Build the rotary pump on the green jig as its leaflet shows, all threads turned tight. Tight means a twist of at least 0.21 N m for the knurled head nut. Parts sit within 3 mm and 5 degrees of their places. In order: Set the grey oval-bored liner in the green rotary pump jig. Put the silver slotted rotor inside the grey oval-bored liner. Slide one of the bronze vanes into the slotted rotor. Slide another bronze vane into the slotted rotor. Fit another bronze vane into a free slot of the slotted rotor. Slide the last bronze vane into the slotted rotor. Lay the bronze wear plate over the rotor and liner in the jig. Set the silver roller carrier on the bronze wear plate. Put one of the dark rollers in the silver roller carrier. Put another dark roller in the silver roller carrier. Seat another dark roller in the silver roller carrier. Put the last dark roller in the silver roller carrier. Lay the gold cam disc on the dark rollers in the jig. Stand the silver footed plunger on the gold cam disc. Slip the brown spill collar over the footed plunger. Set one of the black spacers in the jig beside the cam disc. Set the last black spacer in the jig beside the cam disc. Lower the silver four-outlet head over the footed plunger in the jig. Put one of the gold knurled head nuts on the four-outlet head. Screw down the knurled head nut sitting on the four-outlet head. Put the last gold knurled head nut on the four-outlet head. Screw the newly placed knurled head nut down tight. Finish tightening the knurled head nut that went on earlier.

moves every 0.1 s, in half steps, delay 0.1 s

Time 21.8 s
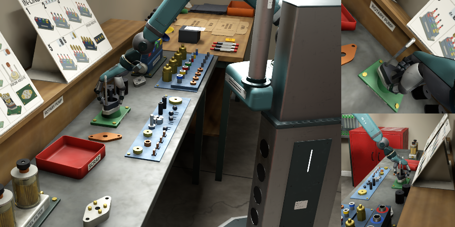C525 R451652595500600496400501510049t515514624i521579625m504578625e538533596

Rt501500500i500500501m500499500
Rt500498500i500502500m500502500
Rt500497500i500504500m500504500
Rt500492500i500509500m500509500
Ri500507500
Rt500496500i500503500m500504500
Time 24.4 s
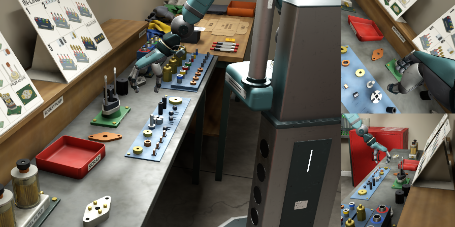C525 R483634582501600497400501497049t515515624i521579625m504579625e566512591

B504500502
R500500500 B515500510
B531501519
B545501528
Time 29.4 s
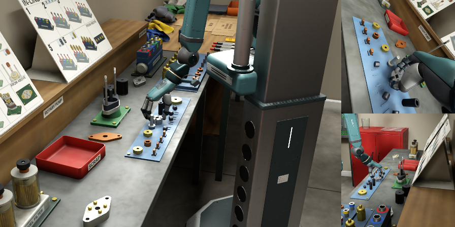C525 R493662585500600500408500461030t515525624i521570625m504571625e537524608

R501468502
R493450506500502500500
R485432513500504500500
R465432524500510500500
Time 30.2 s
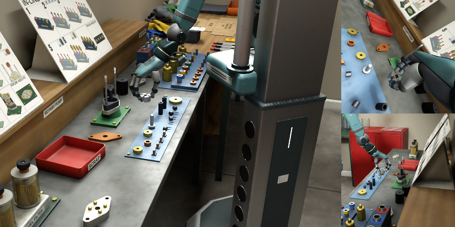C525 R481644593500600500404500471030t515525624i521570625m504571625e549514617

R459496530500510500500
R474498520
R491498511
R499498504501500502500
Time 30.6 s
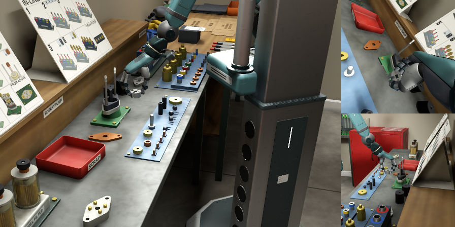C525 R473643598501600500403501477030t515525624i521570625m504571625e546516619

hold
hold
B498500499
B491500497
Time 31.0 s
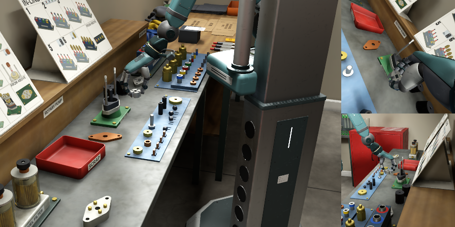C525 R473643598500600500403500477030t515525624i521570625m504571625e546516619

B480500495
B469500492
B459500489
B451501486
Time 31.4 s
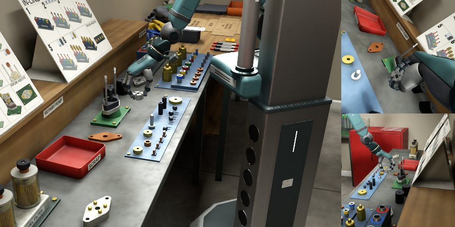C525 R476643592500600500402500479030t515525624i521570625m504571625e549516613

Rt503523493i499483495 B444501484
B437501483
B433501483
B431501482
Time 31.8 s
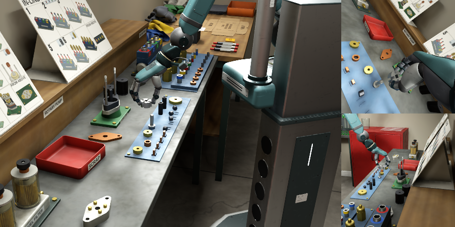C525 R485643575500600500401500483030t516525624i521570625m504570625e557516594

B430501481
B430501481
B433501482
B438501483
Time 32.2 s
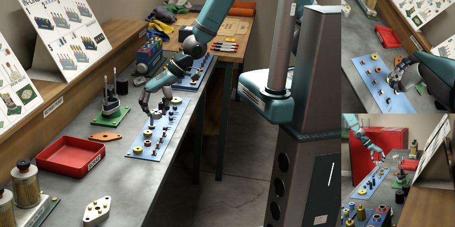C525 R493643556500600500401500488030t516525624i521570625m504570625e567516569

B444501484
B451501487
B459501490
B468500492
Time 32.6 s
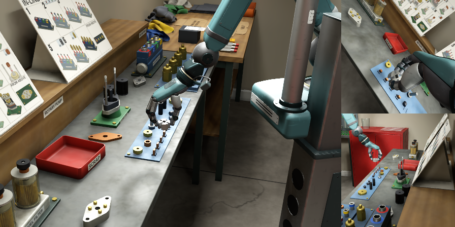C525 R500643537500600500400500493030t516525624i521570625m504570625e574516547

B478500495
B490500497
B498500491
B501500477
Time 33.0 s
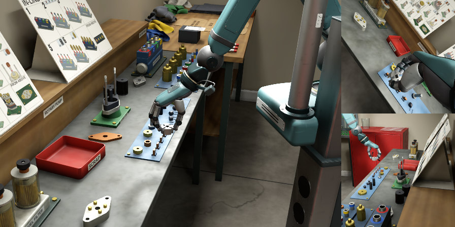C525 R501643531500600500400500495030t516525624i521570625m504570625e577516538

R501500502 B500500458
B500500445
R501498502 B500500443
B500500450
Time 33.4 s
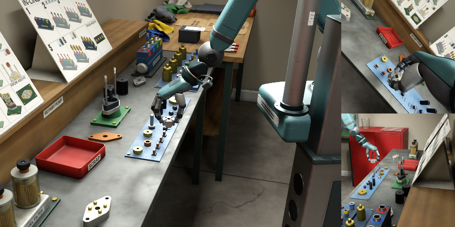C525 R503643546500600500400500507030t516525624i521570625m504570625e578516544

B500500466
hold
R499500498
hold
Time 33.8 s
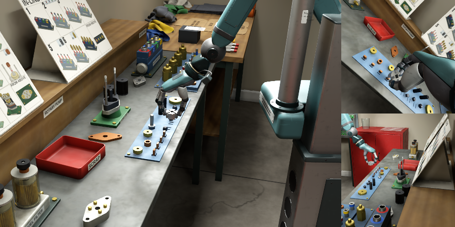C525 R505643556500600500401500516030t516525624i521570625m504570625e580516548

hold
hold
R501498502
R504492515500504500500
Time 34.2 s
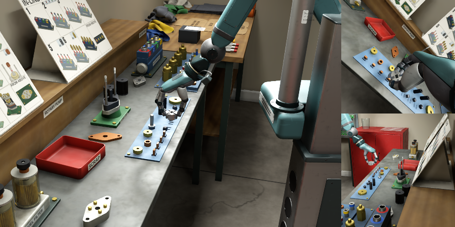C525 R505643556500600500401500515030t516525624i521570625m504570625e580516548

R503482532500508500500
R488474551500510500500
R464468562502512501500
R438468568502510501500
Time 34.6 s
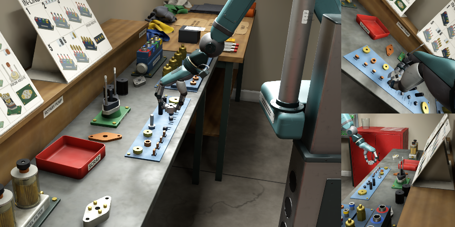C525 R503639563500600500402500521030t516525624i521570625m504570625e582515550

R422472568500508500500
R412476563500508500500
R407478560501506502500
R406482556502504501500
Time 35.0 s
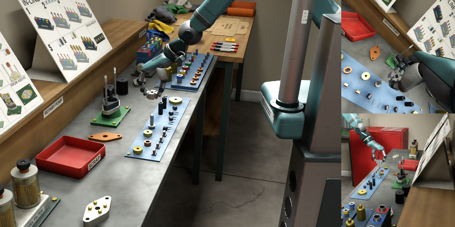C525 R486634576500600500404500527030t516525624i521570625m504570625e577519554

R406486556502504501500
R405490554
R408494549501504502500
R419500544
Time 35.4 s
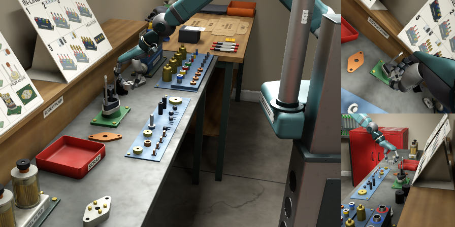C525 R466631588500600501404500529030t516525624i521570625m504570625e566528559

R431506536
R451514526
R469518517
R486512508
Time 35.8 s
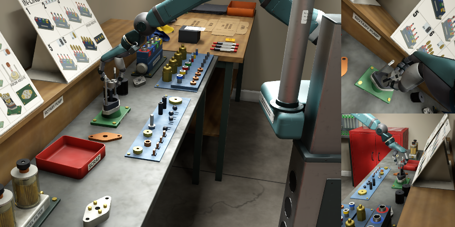C525 R452634594500600501405500530030t516525624i521570625m504570625e557540563

R497504503501500502500
hold
R502498499
hold
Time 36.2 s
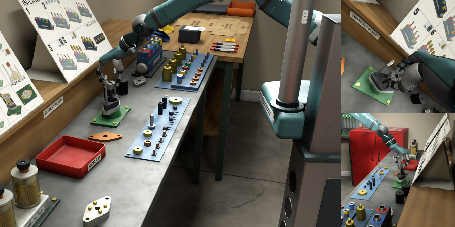C525 R451635595499600501405499530030t516525624i521570625m504570625e555543564

R500504500
R502508499
R502508499
R500506500
R500506500
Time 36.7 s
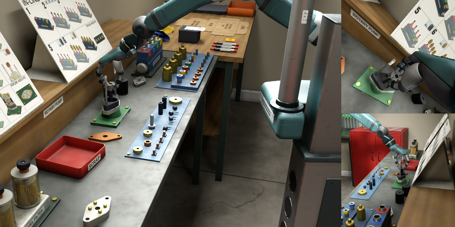C525 R451636595499600501405499530030t516525624i521570625m504570625e555543564

R500508500
R502508499
R502506499
hold
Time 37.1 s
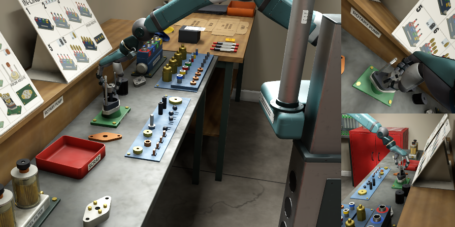C525 R451638595499600501405499530030t516525624i521570625m504570625e554544564

R500500500
hold
hold
R502510499
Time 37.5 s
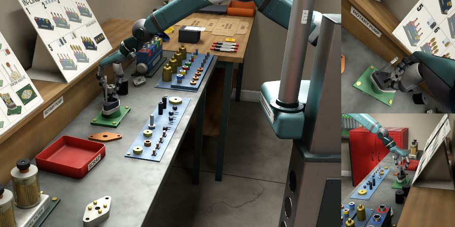C525 R451638595499600501405499530030t516525624i521570625m504570625e554544564

R502524499
R500534500
R500536500
R500530500t501523493m500493498
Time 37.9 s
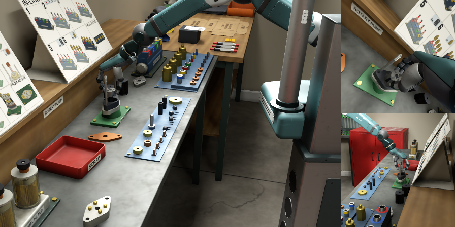C525 R451643595499600501405499530030t516525624i521570625m504570625e553546565

R502520499
R502510499
hold
hold
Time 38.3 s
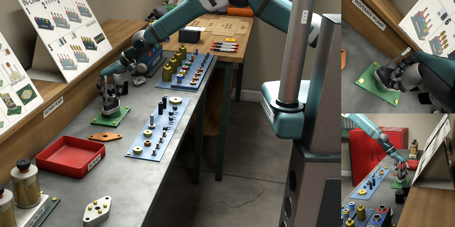C525 R451648595499600501405499530030t515525624i521570625m504570625e552549565

hold
R500500500t501512497i500491498m500496499
Rt500501500i500499500m500499500
Rt500498500i500502500m500502500
Rt500496500i500504500m500504500
Rt500494500i500506500m500506500
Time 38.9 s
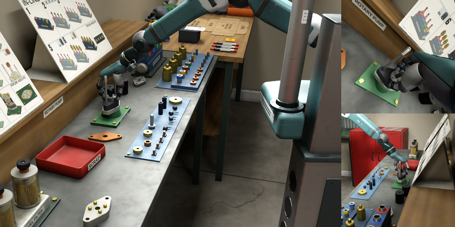C525 R451648595499600501405499530035t515522624i521572625m504572625e552549565

hold
Rt500497500i500502500m501502500
hold
R500490500
R500476500
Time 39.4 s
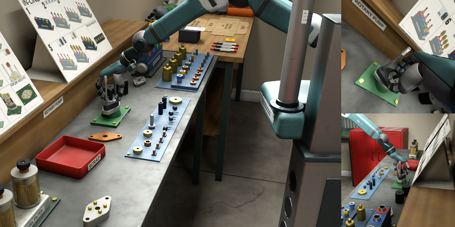C525 R451648595499600501405499530044t515517624i521577625m504577625e552549565

R502464499
R502460499
R500466500
R500482500
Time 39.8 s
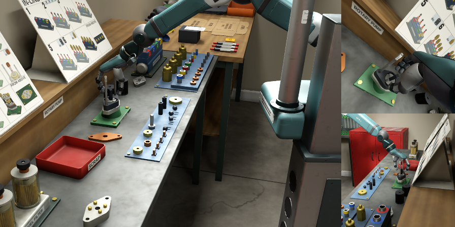C525 R451641595499600501405499530044t515517624i521577625m504577625e554546565

hold
hold
hold
Rt500497501i499504501m500495498
Rt500488502i497513502m500480487
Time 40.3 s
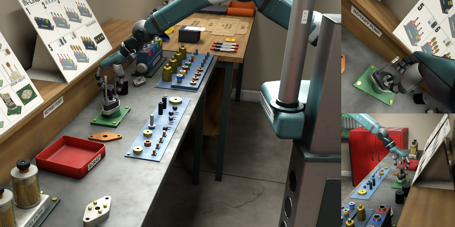C525 R451639595499600501405499530045t515517624i521577625m504577625e554544564

Rt501479501i496521500m501472471
Rt501477499i495520498m502474459
Rt501483497i497515497m502488465
Rm501496483
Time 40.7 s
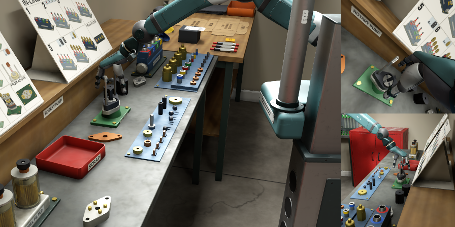C525 R451639595499600501405499530063t515495625i516601625m506545588e554545564

Rm500499493
Rm500500496
Rm500500497
hold
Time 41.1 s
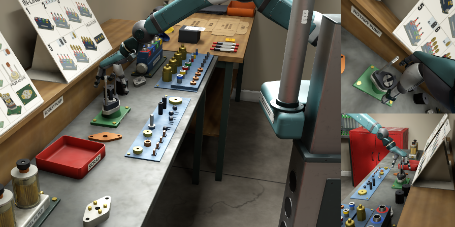C525 R451639595499600501405499530070t516488623i516604624m506544575e554545564

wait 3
R502480499t499510501i499493501
R505460496t499516501i499487501
R518438489
R533432476498500501500t500511500i500494499
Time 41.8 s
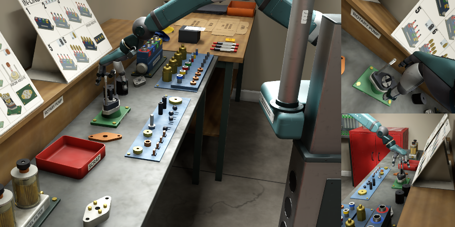C525 R452635595499600501405499530057t515498624i515596627m506544574e555542564

R557446459497502503500t500513500i500493499
R578470445497502503500t500514500i500490500
R586496438494500502500t500512500i500489500
R585514434494500502500t500509500i500489500
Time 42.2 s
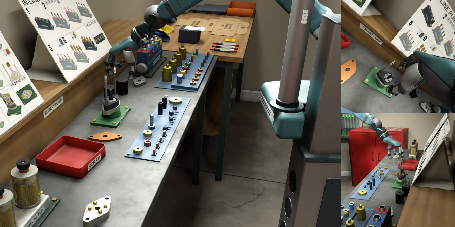C525 R460625588497600500405497531039t515511625i515586626m506544574e566528559

R583532433494500502500t500508500i500488500
R579540434494502502500t500508500i500487500
R574546433492500502500i500491500
R570552430492500502500t501506498i501492498m500500499
